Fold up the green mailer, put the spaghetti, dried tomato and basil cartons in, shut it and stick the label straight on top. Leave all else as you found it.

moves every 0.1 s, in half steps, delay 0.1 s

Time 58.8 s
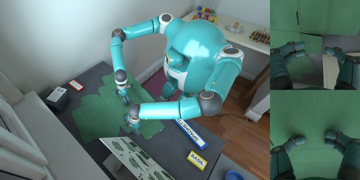C551 R479710400499600497555498417046t500468629i512531630m488532631e473629472 L496701343489598514556518419045t500532629i512469630m488469630e569615327

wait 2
L497516497
L497528497
L498534496
L497530497
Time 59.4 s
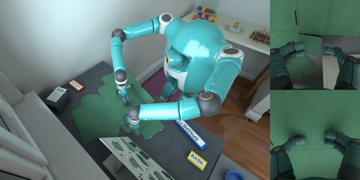C551 R479710400499600497555498417046t500468629i512531630m488532631e473629472 L496703343489598514556517419045t500532629i512469630m488469630e569616327

L494526501e492508506
Ri500519507 L490520507
L486512513
Rm500502503 L484504518
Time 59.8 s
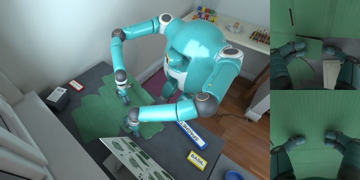C551 R479710400499600497555498417046t500468629i512531630m488532631e473629472 L495708344489598514556517419045t500532629i512469630m488469630e567619329

L482494519503500501500
L479484518505500502500
L477470521505500502500
Rm500502502 L474460529503500503500
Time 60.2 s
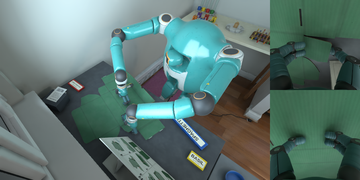C551 R479710400499600497555498417046t500468629i512531630m488532631e473629472 L492706348488598515556519419045t500532630i512469630m488469630e565619330

L469460538
L464468542e471480528
Rt500498502 L462484548
L460496548
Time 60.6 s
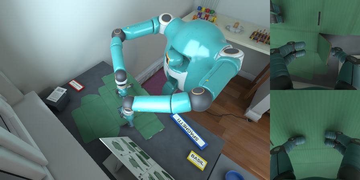C551 R479710400499600497555498417046t500468629i512531630m488531631e473629472 L486698356487598517555521420046t500533630i512469630m488469630e562615334

L463514549
Ri500519506 L466526546
L470542540
L475546528t500499499
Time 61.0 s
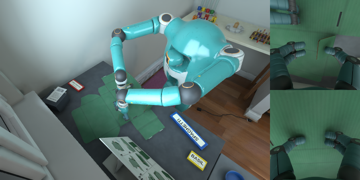C551 R479710400499600497555498417046t500468629i512531630m488532631e473629472 L479699367487598517555521419046t500533630i512469630m488469630e554617342

Ri500520507m500501502 L495512502
L511474475e515470476
Rt500499503 L523462457t500499500
L528472450
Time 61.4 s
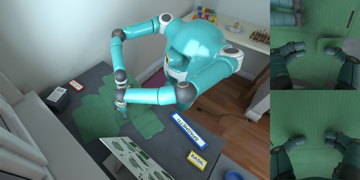C551 R479710400499600497555498417046t500468629i512531630m488532631e473629472 L477701368487598517555521419045t500532629i512469630m488469630e553618344

L531486447t500500501
L531498447
L519504465
Rm500500502 L504504485
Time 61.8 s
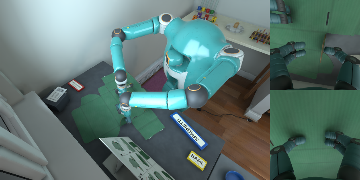C551 R479710400499600497555498417046t500469629i512531630m488532631e473629472 L485697358486598517555521419045t500532629i512469630m488469630e560615335

hold
hold
hold
hold
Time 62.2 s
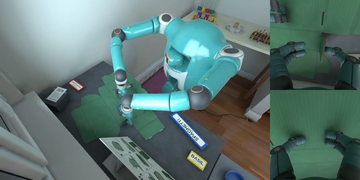C551 R479710400499600497555498417046t500469629i512531630m488532631e473629472 L486697356487598517555521420045t500532630i512469630m488469630e561615334

hold
L497502497
Rm500499501
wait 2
L528488494499474498500e524466481
L557472490501448497500e549438463
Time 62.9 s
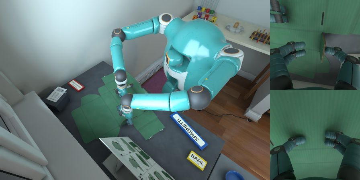C551 R479710400499600497555498417046t500469629i512531630m488532631e473629472 L486696357487598516557521421045t500532630i512469630m488469630e561615334

L563468489502438499500e554434463
L555480491501438497500e542448477
L545490493501438497500e531456486
Rm500498501 L539494494501436497500
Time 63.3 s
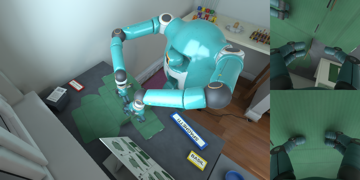C551 R479710400499600497555498417046t500469629i512531630m488532631e473629472 L499690355481598509586521453045t500532630i512469630m488469630e571602327

L541508495501436497500
L545514493501436497500
L557526490501436497500
L564534487501438497500e522490490
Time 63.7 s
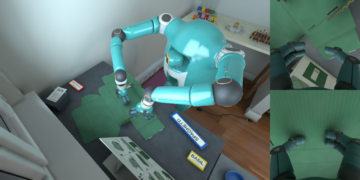C551 R479710400499600497555498417046t500469629i512531630m488532631e473629472 L509691354480598501598520498045t500532630i512469630m488469630e576595325

L574540485501442497500e527496486
L580542482501448497500e533506481
Rm500498501 L586544482501454497500e540516476
L583540481499460498500e542518477
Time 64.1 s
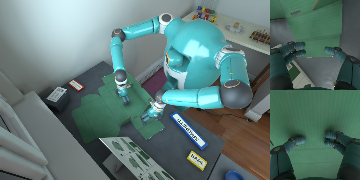C551 R479710400499600497555498417046t500469629i512531630m488531631e473629472 L526700351482598494591519537045t500532630i512469630m488469630e582595322

L575536482499468498500
L559528485502476499500
Rm500498501 L535520491502486499500
L511510495
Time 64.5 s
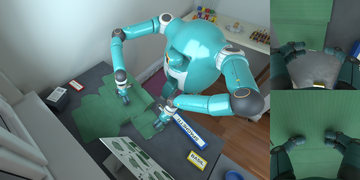C551 R479710400499600497555498417046t500469629i512531630m488531631e473629472 L542706348484598490581519555045t500532630i512469630m488469630e591599318

hold
hold
L494508496502500495500
L491514495504500494500
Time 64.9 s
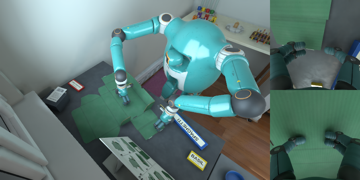C551 R479710400499600497555498417046t500469629i512531630m488531631e473629472 L543707348484598490581518556045t500532630i512469630m488469630e593600317

L491518495506500493500
L493518494506500493500
L490512493
Rm500498501 L487506490
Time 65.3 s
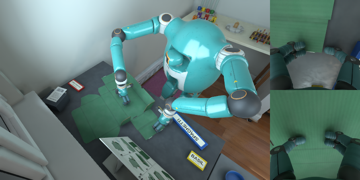C551 R479710400499600497555498417046t500469629i512531630m488531631e473629472 L542709347489599494581513557045t500532629i512469630m488469630e590601318

L486504489
L486504489
hold
L490502493
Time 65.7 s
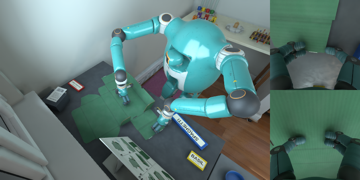C551 R479710400499600497555498417046t500469629i512531630m488531631e473629472 L540709346490599494581512557047t500534629i512469630m488469630e589601318

hold
L493500494
Lt500497500
L494498496
Rm500499500 L497496497498500501500t500496499
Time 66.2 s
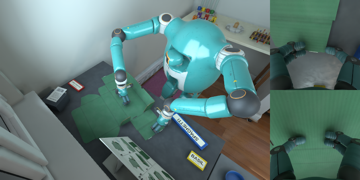C551 R478710400499600497555498416045t500469629i512532630m488531631e473629472 L539709346489599494581512557047t500534630i512469630m488469630e589601318

Ri500519506 L497494497497500503500
L497492497496500506500
Ri500518507 L495490498496500506500
L495486498497502503500e503486501
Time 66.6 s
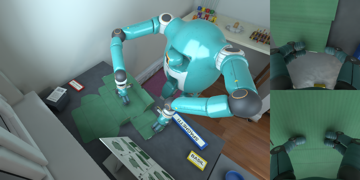C551 R478710400499600497555498416045t500469629i512532630m488530630e473629472 L540707346487599492581516556046t500533630i512469630m488469630e591600318

Ri500517507 L494482501499506503500e502480504
Rm500500501 L492476501498508501500t500497498
L490470502500510500500
Rm500501501 L489468505500512500500
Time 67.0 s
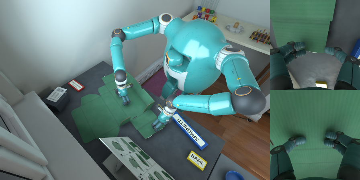C551 R478710400499600497555498416045t500469629i512532630m488530630e473629472 L539703346484598490583518553046t500532630i512469630m488469630e591596318

Ri500516507 L488466508500514500500t500497499
L485462511500514500500
L482460514500514500500
L479458518500512500500
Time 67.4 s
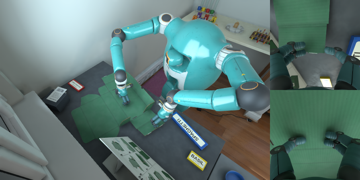C551 R478710400499600497555498416045t500469629i512532630m488530631e473629472 L538696349483598492587519545046t500532629i512469630m488469630e593592319

Rt500497502i500515507m500502500 L481460522501512497500t500499500
R502538504 L480460524501514497500t500502501
Rm500502501 L482468523500512500500
Rm500502501 L495496504500502500500e495492504
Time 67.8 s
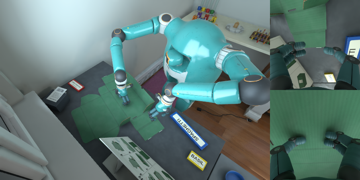C551 R478710400499600497555498416045t500469629i512532630m488530630e473629472 L534686353483598493591519537043t500530629i512469630m488469630e592586321

Ri500514508m500502501 L509526481502492499500e505508496
L514542472502488499500
L515542474500488500500
Rt500498503i500514508m500503501 L514544478500488500500
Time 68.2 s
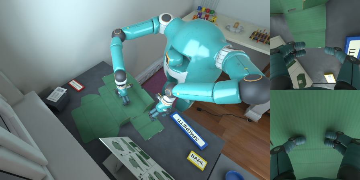C551 R478710400499600497555498416046t500469629i512532630m488530630e473629472 L535689352483598493590519539045t500532630i512469630m488469630e593587321

L513542481500488500500
L513538485500488500500
Ri500514508 L512534492500492500500
Rt500499503 L515526504500504500500
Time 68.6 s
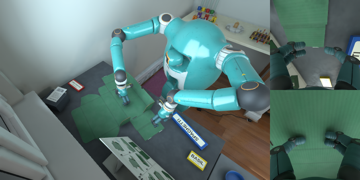C551 R478710400499600497555498416046t500469629i512532630m488531630e473629472 L539697348483598491586519547045t500532630i512469630m488469630e593593319

Rm500502502 L518518512500516500500
L512510508502514499500
Ri500513508
hold
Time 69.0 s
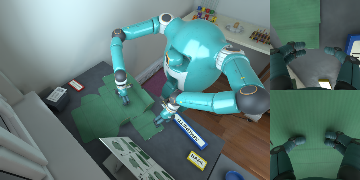C551 R478710400499600497555498416046t500469629i512532630m488531630e473629472 L542701350483598493589519541045t500532630i512469630m488469630e594595318

hold
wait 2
L497500499
hold
hold
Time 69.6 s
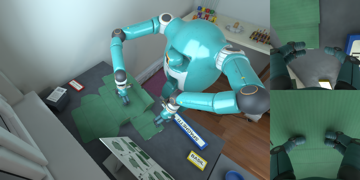C551 R478710400499600497555498416046t500469629i512532630m488531631e473629472 L542701350483598493589519541045t500532630i512469630m488469630e594595318

hold
Rt500500503 L496512491499490498500
L495522485499482498500e487512501
Ri500512508 L495528483500478500500e488516499
L495526485500480500500
